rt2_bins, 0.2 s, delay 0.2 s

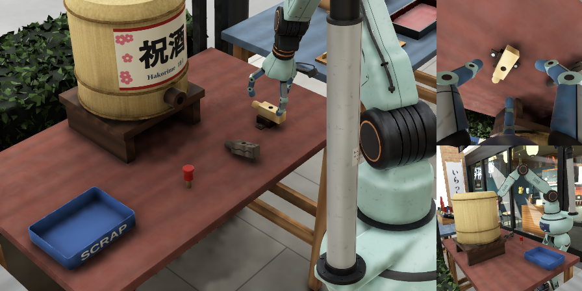R 501 -179 99, 17 2 -98, -12 99 0, 100, tips 0 -58 147, 50 29 147, -50 29 147. Base. Camera -586 887 1048, 63 -50 -59, -63 -78 0

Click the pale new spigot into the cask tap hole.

0 130 128 113 128 128 128 141 128 133 128 122 124 128 134 124 128 128 128 128
